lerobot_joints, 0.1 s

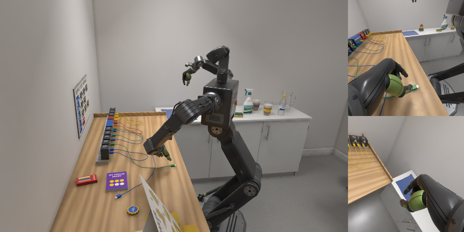R joints 108 85 -74 130 76 -101 70, 371 -375 330, 4 4 -100, 86 -51 2, 7, tips 15 31 125, 15 63 125, 7 44 74, -10 40 66, -21 39 59. L joints -6 102 -42 108 -16 53 95, 222 329 67, -40 -42 -82, -59 80 -12, 13, tips 15 -27 125, 15 -67 126, 6 -43 74, -10 -40 66, -21 -40 60. Torso joints 439. Base. Camera -242 1488 781, 33 -88 -35, -93 -36 3
{"right_j1.pos": 107.6, "right_j2.pos": 85.3, "right_j3.pos": -74.1, "right_j4.pos": 130.2, "right_j5.pos": 76.3, "right_j6.pos": -101.0, "right_j7.pos": 70.2, "right_grip.pos": 7, "right_thumb_x.pos": 14.7, "right_thumb_y.pos": 31.2, "right_thumb_z.pos": 124.7, "right_index_x.pos": 15.5, "right_index_y.pos": 62.6, "right_index_z.pos": 125.4, "right_middle_x.pos": 6.5, "right_middle_y.pos": 43.6, "right_middle_z.pos": 73.8, "right_ring_x.pos": -9.8, "right_ring_y.pos": 40.2, "right_ring_z.pos": 66.2, "right_little_x.pos": -20.9, "right_little_y.pos": 39.2, "right_little_z.pos": 59.2, "left_j1.pos": -6.1, "left_j2.pos": 102.0, "left_j3.pos": -42.2, "left_j4.pos": 108.5, "left_j5.pos": -16.4, "left_j6.pos": 52.6, "left_j7.pos": 95.0, "left_grip.pos": 13, "left_thumb_x.pos": 15.0, "left_thumb_y.pos": -27.2, "left_thumb_z.pos": 124.7, "left_index_x.pos": 15.0, "left_index_y.pos": -66.9, "left_index_z.pos": 125.8, "left_middle_x.pos": 6.3, "left_middle_y.pos": -43.0, "left_middle_z.pos": 73.8, "left_ring_x.pos": -9.9, "left_ring_y.pos": -40.4, "left_ring_z.pos": 66.1, "left_little_x.pos": -21.1, "left_little_y.pos": -39.6, "left_little_z.pos": 59.6, "t1.pos": 439.4, "forward.pos": 0.0, "left.pos": 0.0, "turn_left.pos": 0.0}

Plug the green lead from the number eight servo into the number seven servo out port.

{"right_j1.pos": 107.6, "right_j2.pos": 85.3, "right_j3.pos": -74.1, "right_j4.pos": 130.2, "right_j5.pos": 76.3, "right_j6.pos": -101.0, "right_j7.pos": 70.2, "right_grip.pos": 7, "right_thumb_x.pos": 14.9, "right_thumb_y.pos": 31.2, "right_thumb_z.pos": 124.7, "right_index_x.pos": 15.3, "right_index_y.pos": 63.1, "right_index_z.pos": 125.3, "right_middle_x.pos": 6.4, "right_middle_y.pos": 43.1, "right_middle_z.pos": 73.2, "right_ring_x.pos": -9.9, "right_ring_y.pos": 40.1, "right_ring_z.pos": 66.2, "right_little_x.pos": -21.4, "right_little_y.pos": 39.2, "right_little_z.pos": 58.6, "left_j1.pos": -8.7, "left_j2.pos": 99.4, "left_j3.pos": -40.4, "left_j4.pos": 107.0, "left_j5.pos": -20.7, "left_j6.pos": 52.7, "left_j7.pos": 98.3, "left_grip.pos": 13, "left_thumb_x.pos": 15.0, "left_thumb_y.pos": -27.1, "left_thumb_z.pos": 124.7, "left_index_x.pos": 14.8, "left_index_y.pos": -66.7, "left_index_z.pos": 125.7, "left_middle_x.pos": 6.2, "left_middle_y.pos": -43.1, "left_middle_z.pos": 73.8, "left_ring_x.pos": -9.9, "left_ring_y.pos": -40.4, "left_ring_z.pos": 66.0, "left_little_x.pos": -21.7, "left_little_y.pos": -39.6, "left_little_z.pos": 58.9, "t1.pos": 439.4, "forward.pos": 0.0, "left.pos": 0.1, "turn_left.pos": 0.0}
